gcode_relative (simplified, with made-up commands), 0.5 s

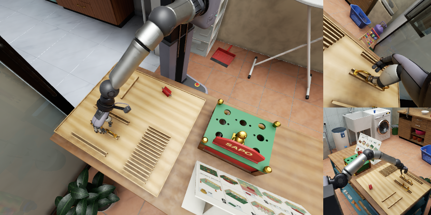R 144 -760 93, 1 1 -100, 2 -100 -1, 20, tips 13 23 104, 20 55 106, 5 55 105, -9 34 55. Base. Camera 511 -772 748, -35 33 -88, 72 69 -3

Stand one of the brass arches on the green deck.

G91 G1 X1.1 Y-0.6 Z-5.9 A0.0 B0.0 C0.0 S20.4
